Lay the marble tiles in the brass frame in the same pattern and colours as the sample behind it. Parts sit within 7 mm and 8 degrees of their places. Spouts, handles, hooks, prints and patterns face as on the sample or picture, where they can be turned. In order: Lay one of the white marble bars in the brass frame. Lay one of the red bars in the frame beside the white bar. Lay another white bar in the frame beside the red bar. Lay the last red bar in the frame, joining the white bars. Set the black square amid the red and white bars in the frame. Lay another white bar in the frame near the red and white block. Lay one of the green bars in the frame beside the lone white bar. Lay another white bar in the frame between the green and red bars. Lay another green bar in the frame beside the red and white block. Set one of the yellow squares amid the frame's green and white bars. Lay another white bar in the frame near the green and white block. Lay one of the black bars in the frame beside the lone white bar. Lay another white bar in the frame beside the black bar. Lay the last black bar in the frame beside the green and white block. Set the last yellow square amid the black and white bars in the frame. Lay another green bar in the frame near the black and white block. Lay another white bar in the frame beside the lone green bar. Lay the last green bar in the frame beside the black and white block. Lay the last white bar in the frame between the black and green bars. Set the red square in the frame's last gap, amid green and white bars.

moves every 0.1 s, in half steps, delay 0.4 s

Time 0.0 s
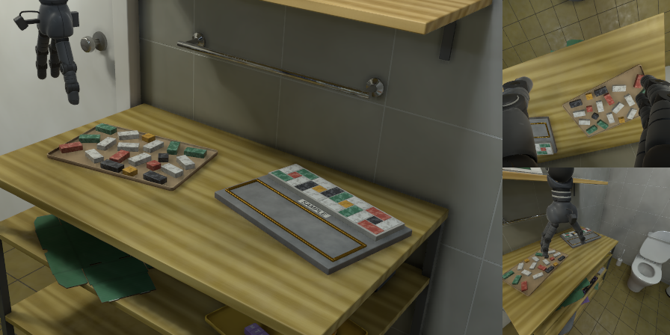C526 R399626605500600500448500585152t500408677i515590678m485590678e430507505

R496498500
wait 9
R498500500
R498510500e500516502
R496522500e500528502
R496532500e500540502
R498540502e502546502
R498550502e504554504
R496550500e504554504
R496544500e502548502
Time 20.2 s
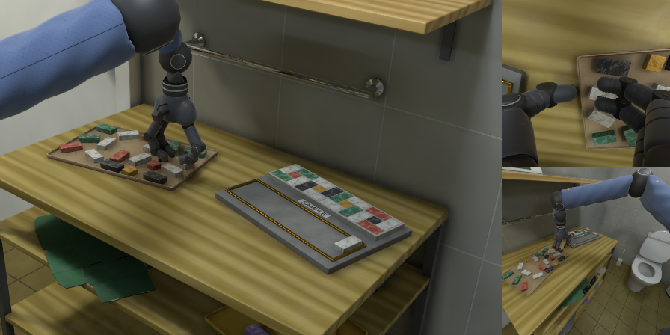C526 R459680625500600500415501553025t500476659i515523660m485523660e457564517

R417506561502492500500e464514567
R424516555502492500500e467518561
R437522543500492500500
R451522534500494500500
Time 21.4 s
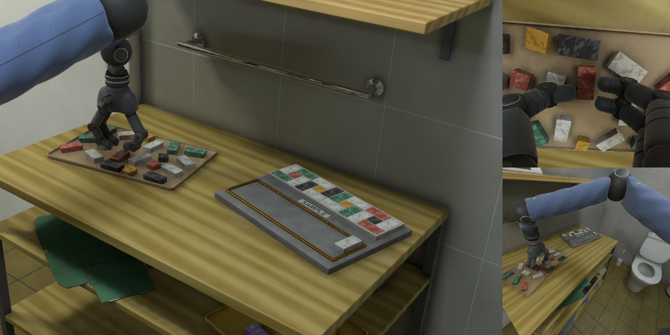C526 R421687653500600500409500541025t500476659i515523660m485523660e440568548

R498498498
hold
R498498498
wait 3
R496506500500498498500
R496514500500496498500
R496518500
R498514500
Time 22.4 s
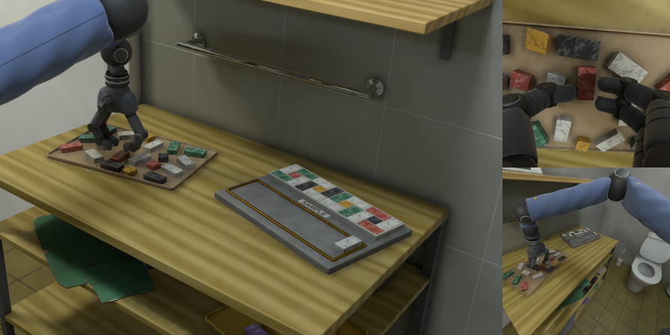C526 R421687653499600500409499541025t500476659i515523660m485523660e440568548

R498510500
R498506500500500500500
hold
hold
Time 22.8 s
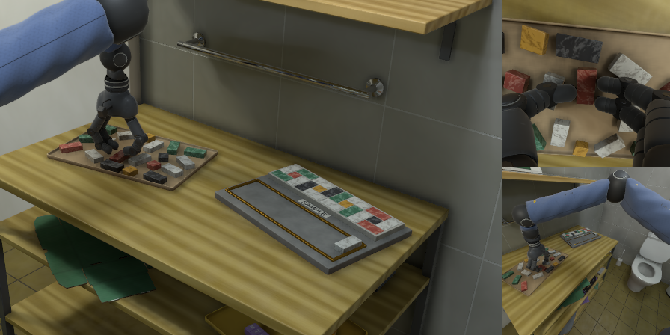C526 R421690653500600500408500539025t500476659i515523660m485523660e440570549

R496498500t500504500i500496500m500496500
Rt500505500i500495500m500495500
Ri500495500m500495500
Rt500499500i500499500m500499500
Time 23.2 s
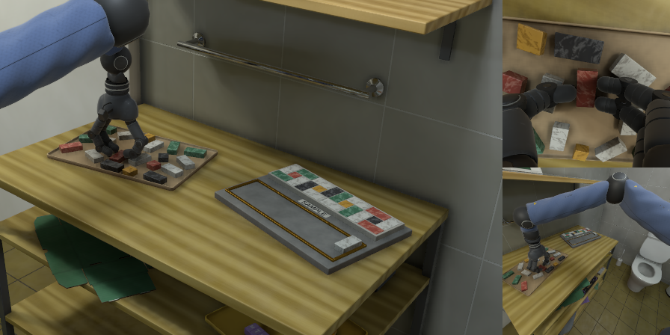C526 R421692653500600500408500539025t500476659i515523660m485523660e440571549

Rt500501498i500498498m500498498
Rt500502498i500497498m500497498
hold
Rt500504498
hold
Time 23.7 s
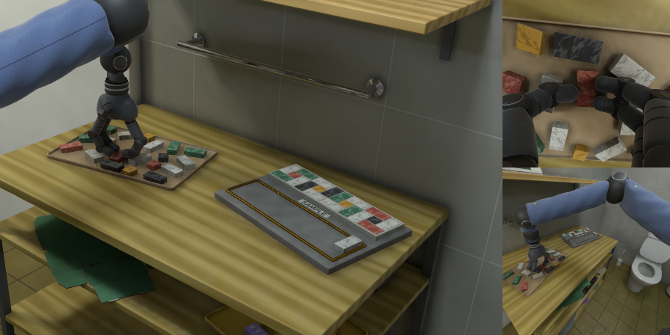C526 R421692653500600500408500539020t500478659i515520661m485520661e440571550

hold
R498496500
R498492500
R498488500
R498484498
R498480498
R498476498e494488501
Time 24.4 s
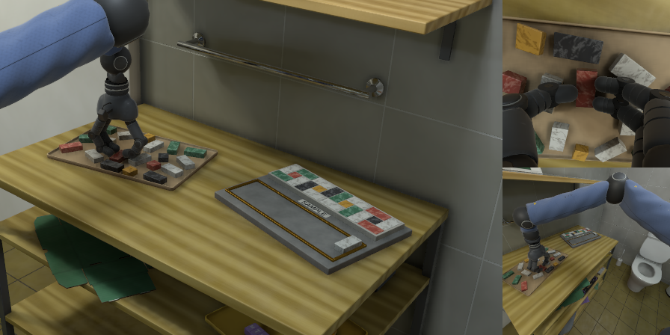C526 R421692653500600500408500539020t500477659i515520660m485520660e440571550

R506474496500498500500e496484496
R515472489500494500500
R530474477500488500500
R545476466500484500500
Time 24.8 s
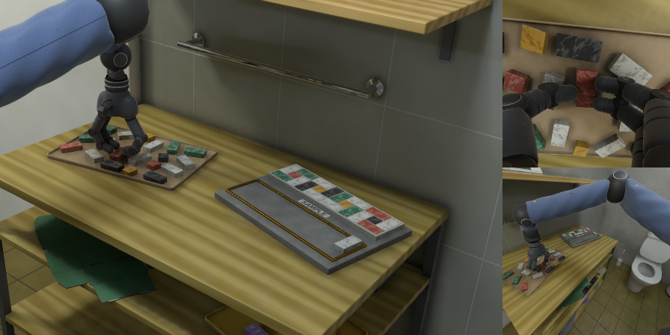C526 R421689653500600500408500539020t500477659i515520660m485520660e440570549

R564478454500484500500
R576480445500482500500e530486447
R583484439500480500500e529486443
R587486438500480500500e529490443
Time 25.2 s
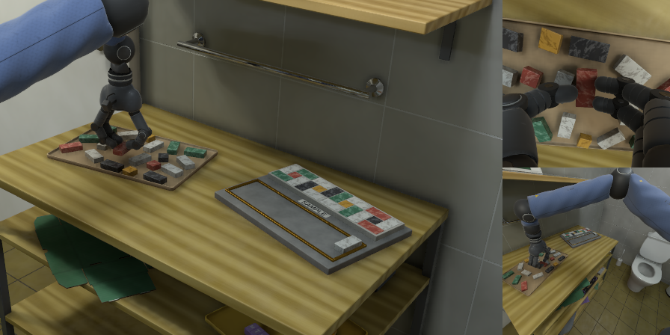C526 R425684650500600500406500535020t500477659i515520660m485520660e441565545

R591494436498480500500e530496445
R593496436498480498500e526496448
R591496436500480498500e526498448
R589496436500480500500e524500448
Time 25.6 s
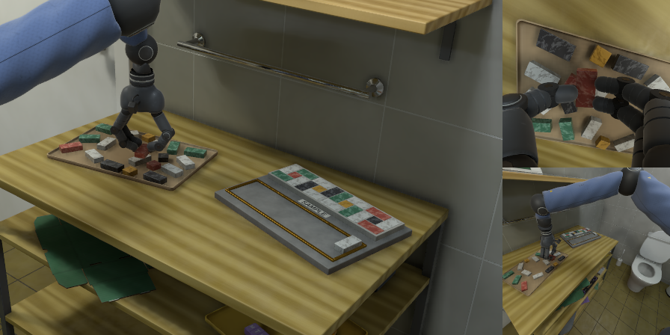C526 R441681639500600500402500521020t500477659i515520660m485520660e448561533

R589498436500482500500e524506452
R591496436500482498500e532526449
R591496436500480498500
R591498436500480498500
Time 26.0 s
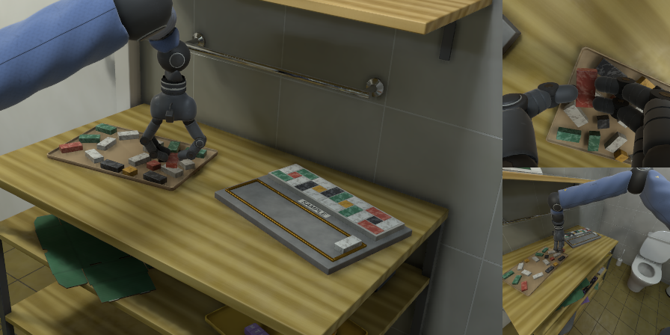C526 R462680625500600500400500506020t500477659i515520660m485520660e454560520

R591496436500480498500
R591496436500480498500
R591496436500480498500e519524468
R591496436500482498500e518526474
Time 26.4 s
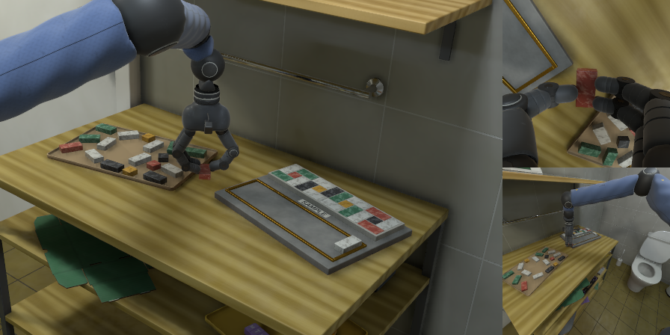C526 R483680612499600500400499491020t500477659i515520660m485520660e460562507

R591498436498482498500
R589496436500480498500
R589494436500480498500
R591494436500480498500e513532491
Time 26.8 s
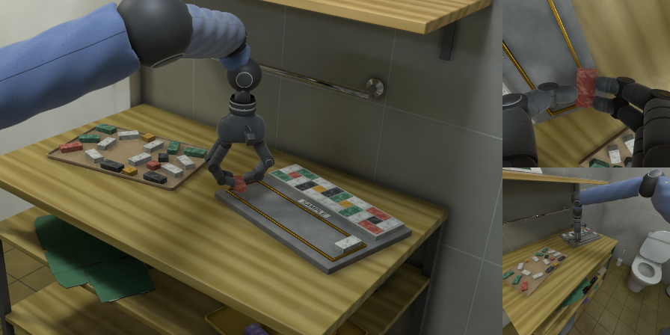C526 R503680598500600500403500476020t500477659i515520660m485520660e464564497

R591496436500480498500
R589500436500480498500
R583496441500480498500
R576496445500482498500
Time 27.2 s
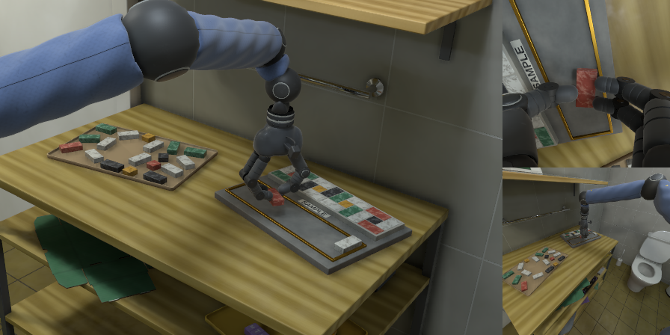C526 R524680584499600500407500462020t500477659i515520660m485520660e466566492

R563498457500484498500e508540523
R547504468498484498500
R528510478498488498500
R515508489500494498500
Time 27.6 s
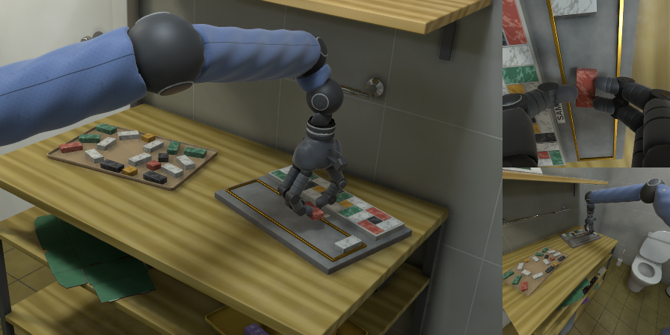C526 R542681572499600500414499450020t500477659i515520660m485520660e468571491

R505504492
R500500496500500498500
R496496498
hold
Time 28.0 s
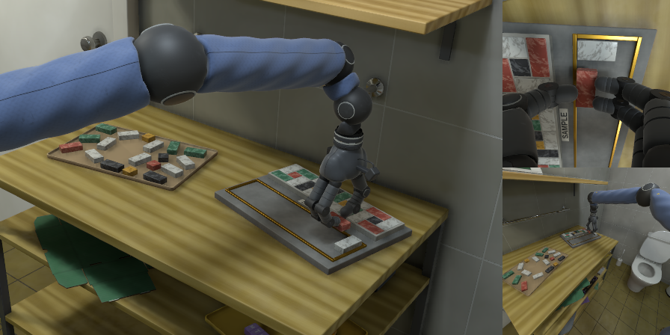C526 R555682563499600500421499439020t500477659i515520660m485520660e469576494

R496496500
R494504501
R492514501
R494518499
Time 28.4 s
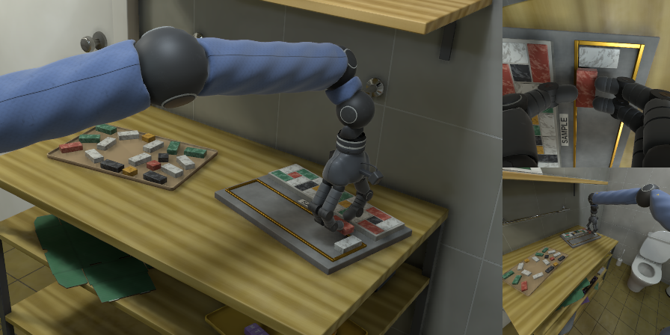C526 R556683562500600500421500438020t500477659i515520660m485520660e469577493

R494516501
R496510500
R496504500t500503499i500498499m500498499
R496500498t500501500i500499500m500499500
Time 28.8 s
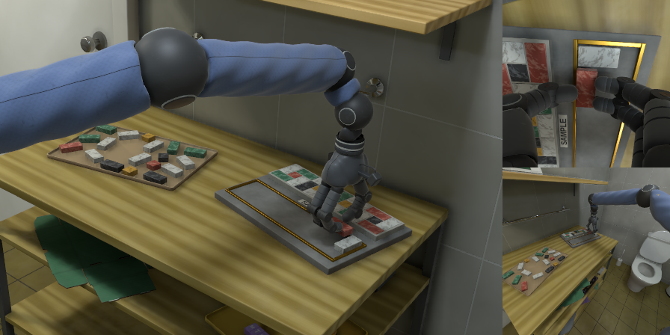C526 R556685562500600500421500438020t500477659i515520660m485520660e470577493

Rt500499500i500501500m500501500
Rt500498500i500503500m500503500
R496496500t500497500
Rt500498500
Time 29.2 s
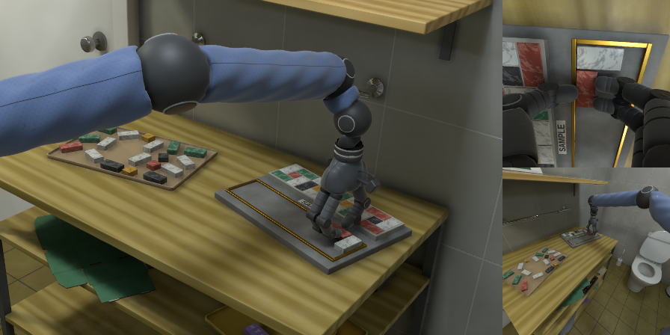C526 R556688562500600500421500438020t500477659i515520660m485520660e470579492

hold
hold
hold
hold
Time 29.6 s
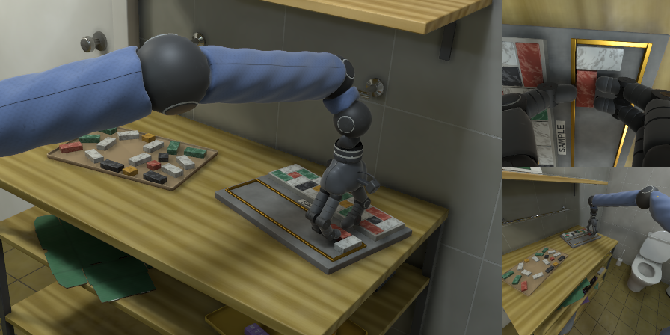C526 R556688562500600500421500438023t500476659i515522660m485522660e470579492

hold
R496494500
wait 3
R496490498
R494480501
R487472507500498500500
R475468516
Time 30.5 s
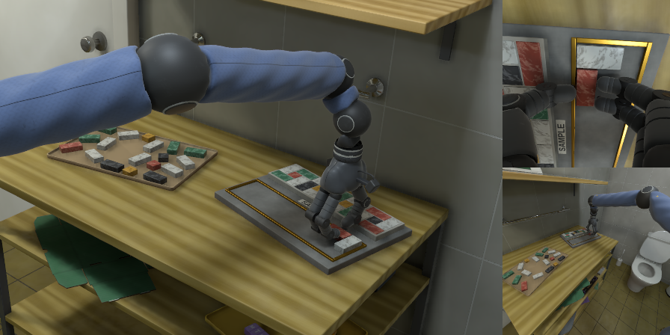C526 R556688562500600500421500438025t500475659i515523660m485523660e470579492

R458468530500498500500
R443472541500498500500
R426482552500496500500
R417490561
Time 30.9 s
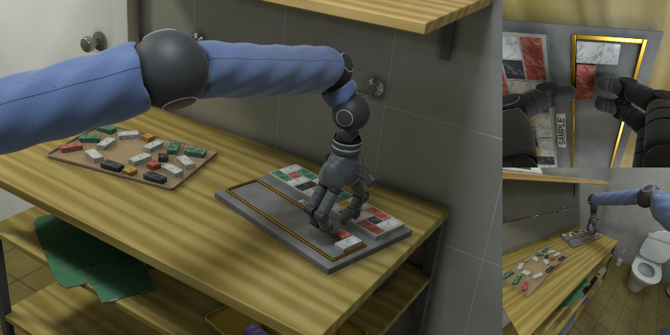C526 R554685563500600500422500437025t500475659i515523660m485523660e470577492

R411496564500496502500
R413498566500496502500e492494525
R413496566500496500500
R413494564500496500500
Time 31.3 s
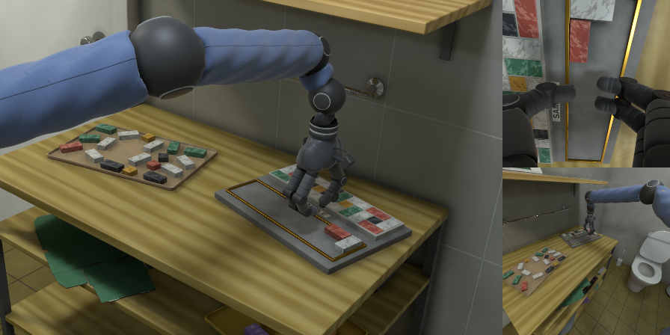C526 R541680573501600500423500436025t500475659i515523660m485523660e468572491

R413496564
R411498564500496502500
R411496566e488496543
R413496566500496502500
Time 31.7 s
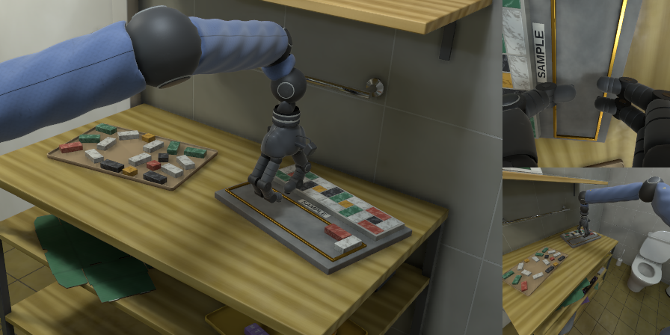C526 R525680586501600500425500434025t500475659i515523660m485523660e467569494

R411494566
R413496564500496500500
R415498563502496500500
R413498566502496502500
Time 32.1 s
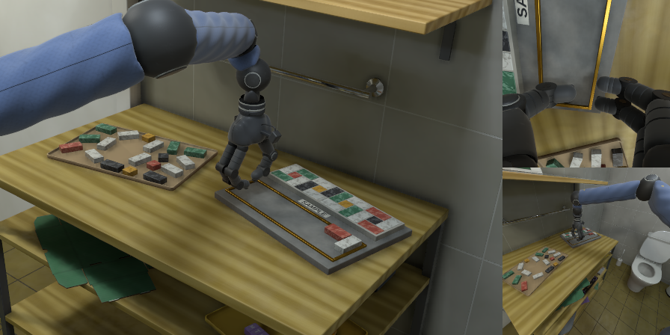C526 R504680601500600499427500432025t500475659i515523660m485523660e465568500

R411496566500496502500e479504558
R413498564500496500500e475500560
R417506561500496500500e477508558
R424516555e481516556
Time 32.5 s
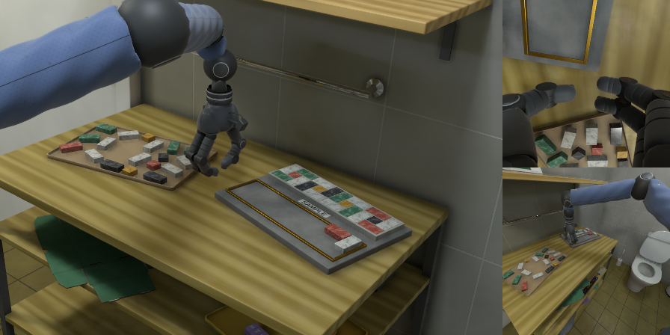C526 R485680615500600500429500430025t500475659i515523660m485523660e461567509

R440522545500498502500
R455522534502496500500
R468516523
R479510512
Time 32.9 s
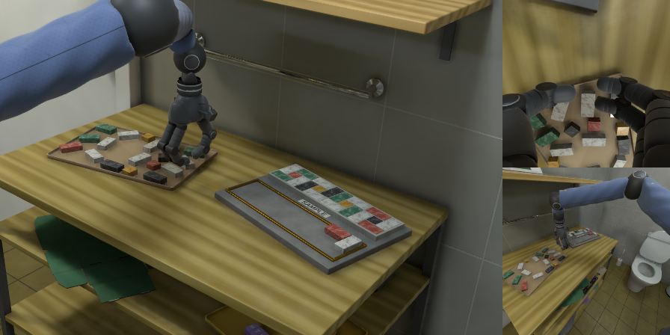C526 R467682629500600500431500428025t500475659i515523660m485523660e456567521

hold
R496500500
R498498500
hold
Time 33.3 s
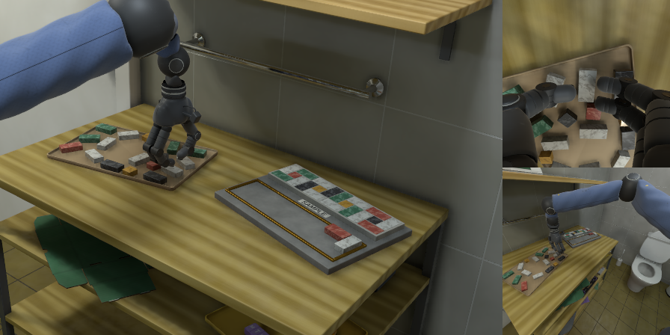C526 R459686635500600500432500427025t500475659i515523660m485523660e454569529

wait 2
R496504498
R496512498
R498516498
R498514500
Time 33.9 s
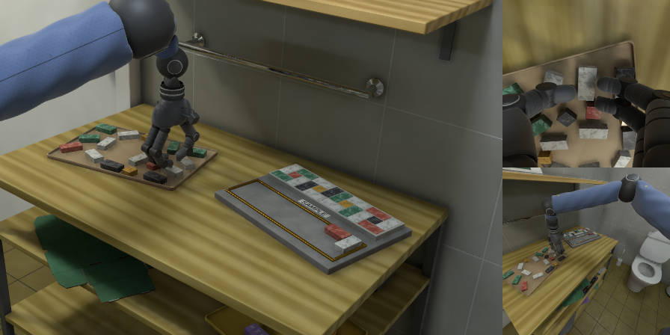C526 R458687636500600500432500427025t500475659i515523660m485523660e454570530

R498510500
R496506500
hold
hold
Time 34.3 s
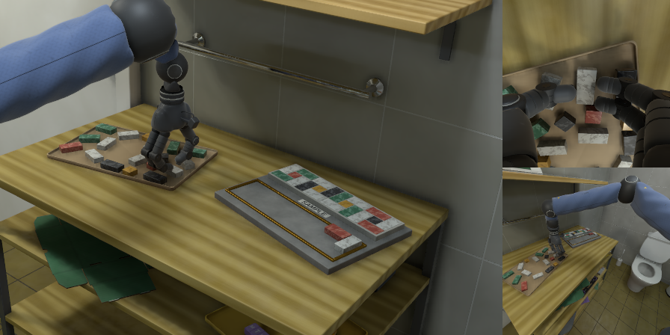C526 R458690636500600500432500427025t500475659i515523660m485523660e454572530

Rt500506500i500496500m500496500
Ri500495500m500495500
Rt500506500i500495500m500495500
Rt500500499i500499499m500499499
Rt500501498i500498498m500498498
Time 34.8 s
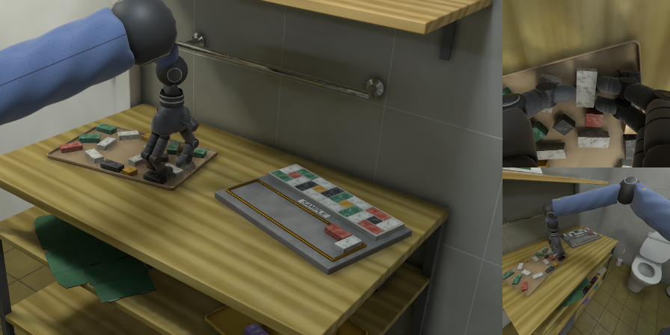C526 R458692636500600500432500427025t500475659i515523660m485523660e454573530

Rt500503497i500497498m500497498
Rt500503498i500498499
hold
hold
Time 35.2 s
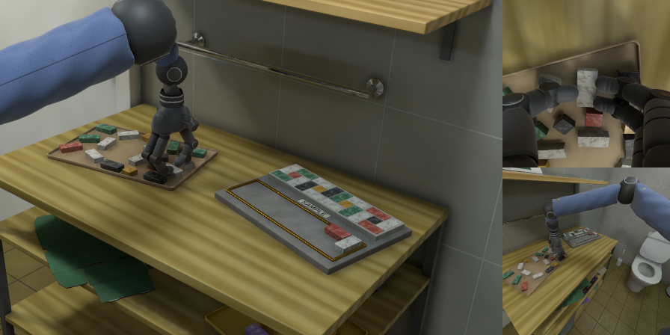C526 R458692636500600500432500427020t500478660i515521661m485521661e454573530

R498494500
R498492500
R498488500
R498484498
R498478498
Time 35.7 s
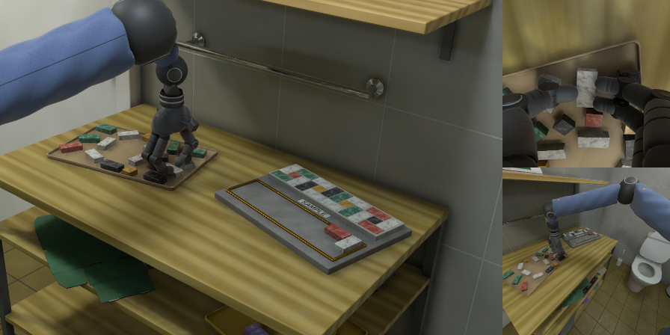C526 R458692636500600500432500427020t500478659i515520660m485520660e454573530

R498476498500502500500
R504474496498506500500
R511472489498512500500
R522474476500520500500
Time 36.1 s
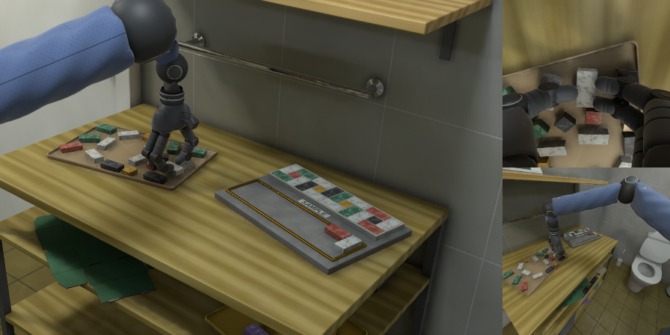C526 R458690636500600500432500427020t500478659i515520660m485520660e454572530

R533476465500526500500e515500469
R546478454500532500500e519500460
R556480447500536500500e522504454
R563484440500538500500e526508448
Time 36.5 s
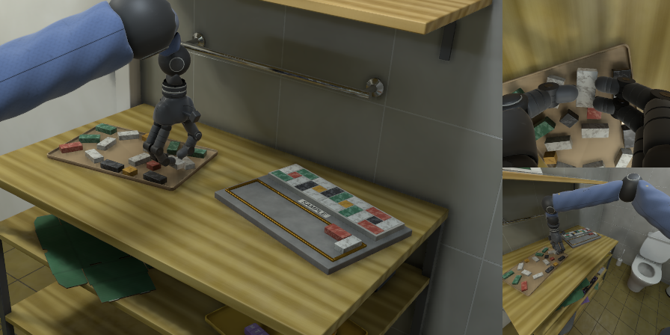C526 R460685634500600500427500431020t500478659i515520660m485520660e454570528

R567488436498538500500e526514448
R569492434498538500500e522510450
R567498434500538500500e512490455
R567496436500538500500e510490457
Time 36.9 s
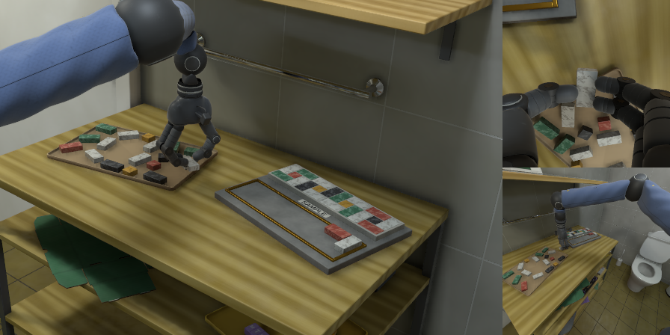C526 R471681624500600500413500451020t500478659i515520660m485520660e459569518

R569494436500536500500e516508456
R569498434498536500500e518518456
R569500434498538498500e517518458
R569496436498538498500e515518461
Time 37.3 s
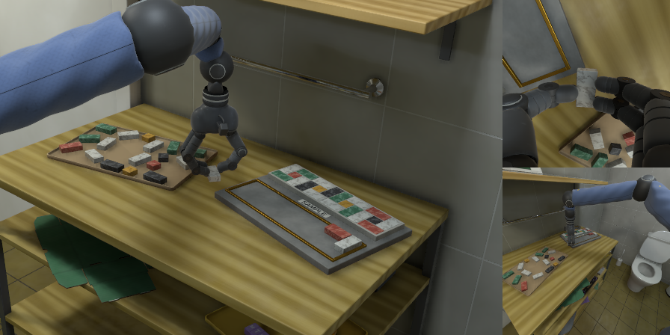C526 R487680610499600500402499478020t500478659i515520660m485520660e463569506

R567494436500536500500e513516463
R567496436500538500500
R567496436500538498500
R567496436498536498500
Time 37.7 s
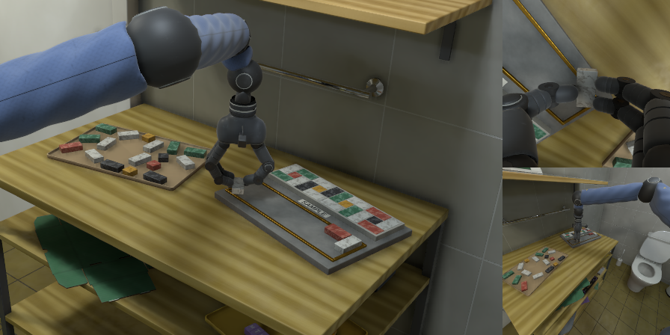C526 R503680596499600500400499507020t500478659i515520660m485520660e467570495

R569496434498536500500
R567496436500538500500
R567496436500538498500e506514481
R563496440498536498500
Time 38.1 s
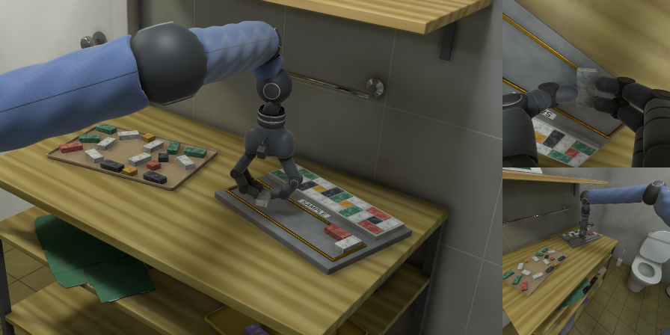C526 R518680582499600501406499534020t500478659i515520660m485520660e470573485

R558496445498536498500
R546502454500534498500
R535506465500528498500
R522508478498520498500
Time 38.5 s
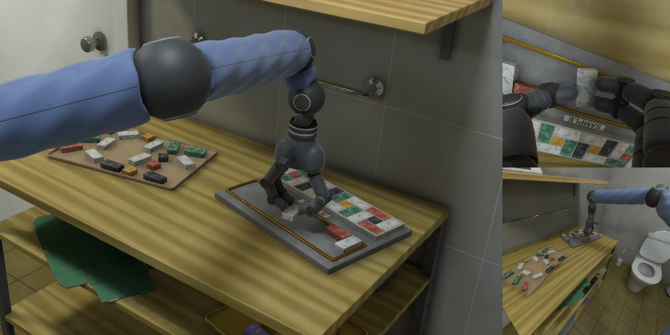C526 R532680569499600501418499557020t500478659i515520660m485520660e471576479

R511508487498512500500
R501502494500506500500
R498498498500502498500
hold
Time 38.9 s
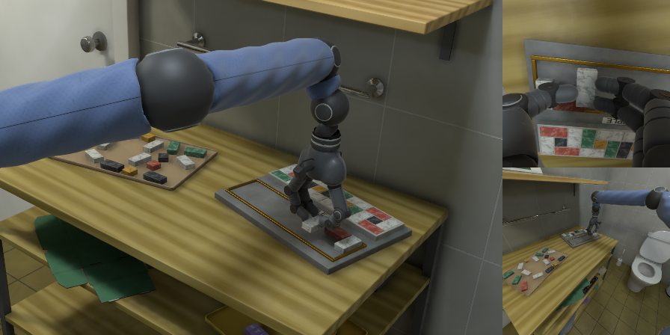C526 R544682559499600501435499576020t500478659i515520660m485520660e473579476

hold
R498504500
R498514502500498500500
R498518500
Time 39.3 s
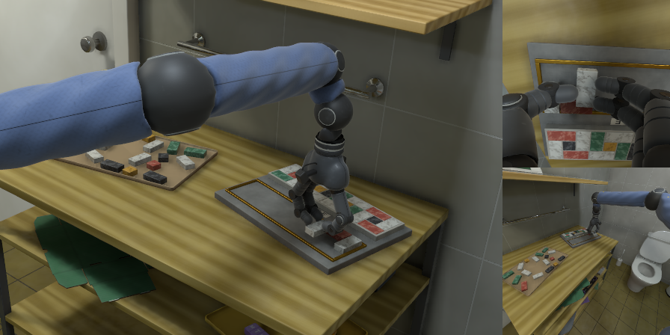C526 R545683558500600500439500579020t500478659i515520660m485520660e473580476

R498516500
R498512500
R496506500t500502499m500498499
Rt500501500i500499500m500499500
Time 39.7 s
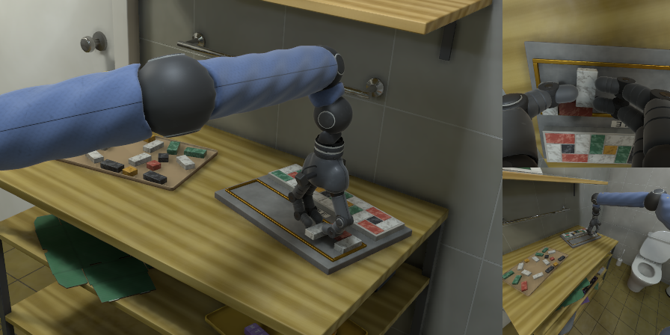C526 R545685558500600500438500579020t500478659i515520660m485520660e473581476

Rt500499500i500501500m500501500
Rt500498500i500502500m500502500
Rt500497500i500503500m500503500
Rt500498500
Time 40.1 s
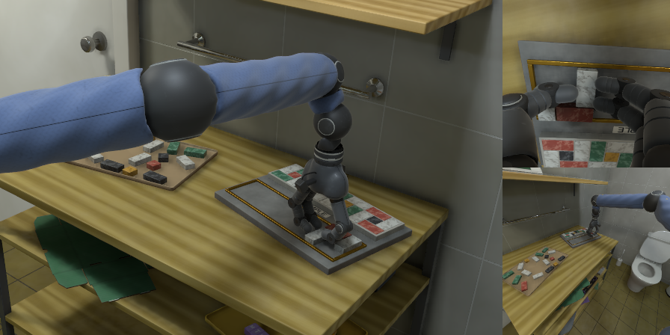C526 R545689558499600500438500578020t500478659i515520660m485520660e474583476

hold
hold
hold
hold
R498488500
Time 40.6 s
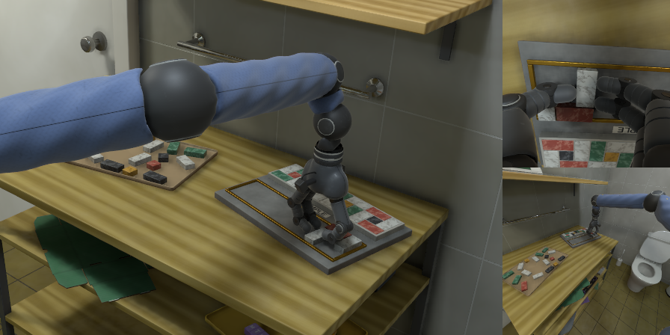C526 R545688558500600500438500578025t500475659i515523660m485523660e474583476

R496480500
R487472507
R473470514e495484508
R454468528
R437470541500502500500e493476513
R420482553e491474517
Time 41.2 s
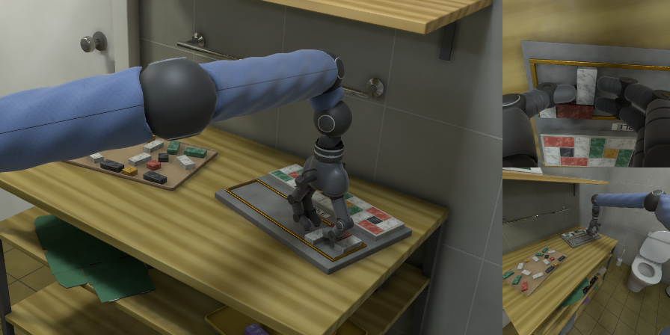C526 R545686558500600500438500578025t500475659i515523660m485523660e473582476

R407490562500502500500e494484521
R403496564500504502500e496496522
R405496562e498502526
R405496562500502502500e497502530
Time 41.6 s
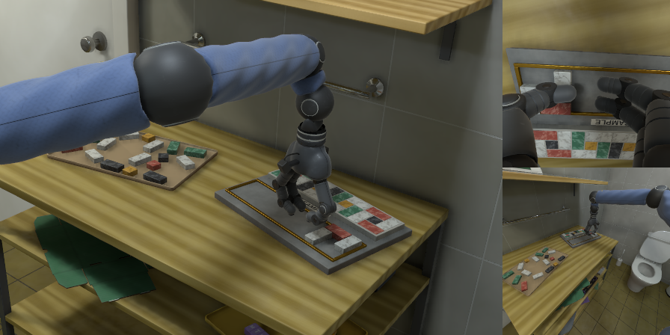C526 R534681565500600500439500579025t500475659i515523660m485523660e472577476

R403496564500502500500e493494537
R403496564500504500500e486476545
R403496564e486478547
R403496564500502502500e488490547
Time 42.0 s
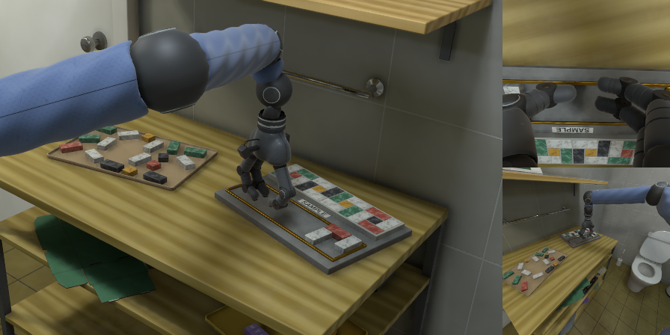C526 R516680577500600500440500580025t500475659i515523660m485523660e471573479

R405498562500502502500e490502549
R407498562500504502500e490504551
R405496564e488502553
R403496564502502502500e487504557
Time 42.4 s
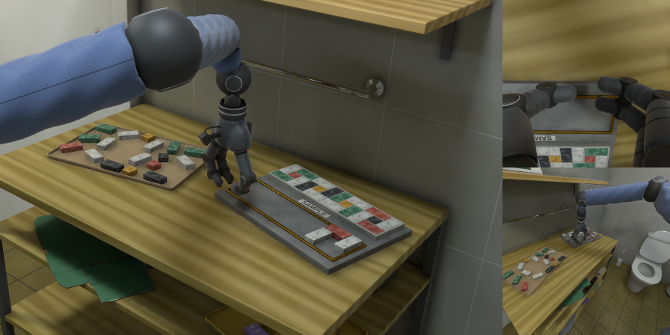C526 R496680591501600500442501581025t500475659i515523660m485523660e468568488

R403496562502502500500e483504560
R405496562500502500500e481506564
R405496564500502502500e470488571
R405498564500504502500e462474571
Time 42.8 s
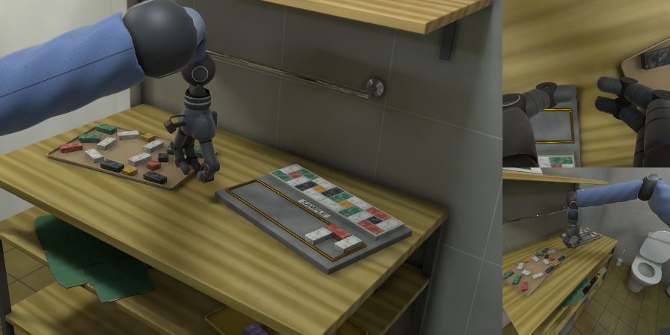C526 R476680605500600500444500583025t500475659i515523660m485523660e465567499

R403494564e462482571
R403496562502502500500e468500571
R405498562500504500500e468508569
R407498562e464510571
